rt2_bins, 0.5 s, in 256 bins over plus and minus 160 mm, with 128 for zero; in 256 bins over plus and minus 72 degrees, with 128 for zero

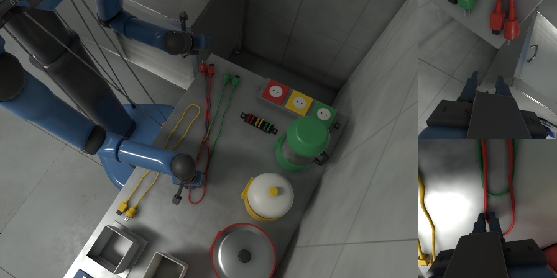R 488 -142 13, 2 -5 -100, 93 37 0, 13. L 264 352 126, 6 68 -73, -92 -25 -31, 42. Base. Camera 701 -285 1174, -20 27 -94, 86 51 -4

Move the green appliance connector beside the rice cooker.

0 128 128 128 128 128 128 247 128 128 128 128 128 128 141 128 128 128
